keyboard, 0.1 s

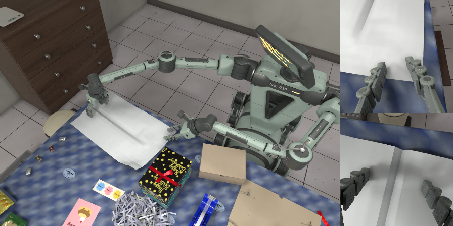R -370 948 752, -21 96 16, 60 0 80, 95. L 3 950 601, -67 71 23, 33 0 95, 40. Camera 972, 0 79 61, 100 -1 0

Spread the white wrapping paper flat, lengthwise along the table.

R> a1 f4 z9
